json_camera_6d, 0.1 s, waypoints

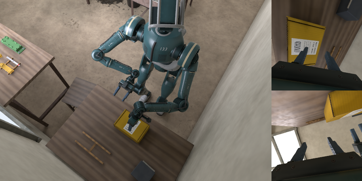R -122 47 1403, -56 82 -13, 81 50 -31, 70. L -21 240 1300, -21 67 72, -55 52 -65, 58. Base. Camera 2227, -2 -43 -90
{"right": {"position": [-0.122, 0.047, 1.403], "rotation": [0.183, 0.279, 0.943, 0.809, 0.503, -0.306], "gripper": 0.070}, "left": {"position": [-0.021, 0.240, 1.300], "rotation": [0.808, 0.528, -0.261, -0.552, 0.524, -0.649], "gripper": 0.058}, "base": [0.000, 0.000, 0.000]}

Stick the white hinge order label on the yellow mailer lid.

{"right": {"position": [-0.127, 0.043, 1.401], "rotation": [0.175, 0.288, 0.942, 0.801, 0.515, -0.306], "gripper": 0.071}, "left": {"position": [0.012, 0.229, 1.285], "rotation": [0.808, 0.524, -0.269, -0.552, 0.518, -0.653], "gripper": 0.070}, "base": [0.000, 0.000, 0.000]}
